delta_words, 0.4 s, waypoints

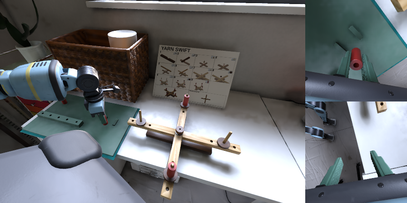R 414 327 88, -34 93 11, 31 0 95, 62. L -222 441 383, 1 100 0, 28 0 -96, 23. Base. Head 39 41. Camera 508, 0 66 75, 100 0 0

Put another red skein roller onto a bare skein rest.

R right 0 L right 122 up 105 near 27 ccw 7 close 23 B500500500
